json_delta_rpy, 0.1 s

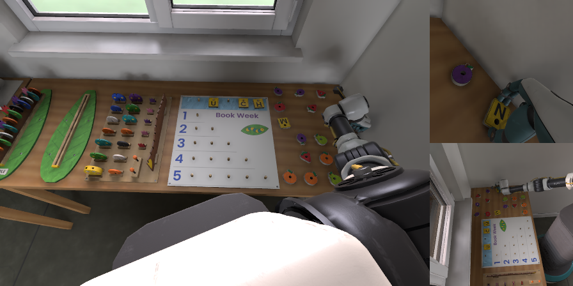R 300 -731 774, 0 0 -100, -9 -100 0, 48, tips 15 15 124, 23 79 125, 7 79 125, -9 40 63, -21 39 57. Base. Camera 55 -29 1497, 46 -18 -87, -36 -93 0

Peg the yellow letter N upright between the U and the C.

{"arm": {"position": {"x": 0.3, "y": -0.2, "z": 6.7}, "grip": 0.35, "little": {"little_x": -0.5, "little_y": -1.0, "little_z": -0.5}}}
